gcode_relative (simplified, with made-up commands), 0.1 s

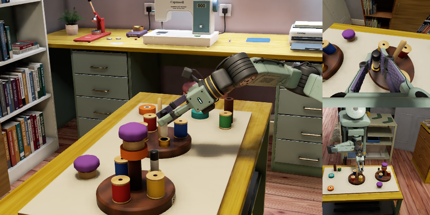R 784 -19 119, 82 4 -57, 6 -100 0, 19. Base. Camera 562 1062 537, 20 -92 -33, -98 -20 -2

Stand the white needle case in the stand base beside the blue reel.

G91 G1 X0.0 Y0.1 Z-2.4 A0.0 B0.0 C0.0 S14.3
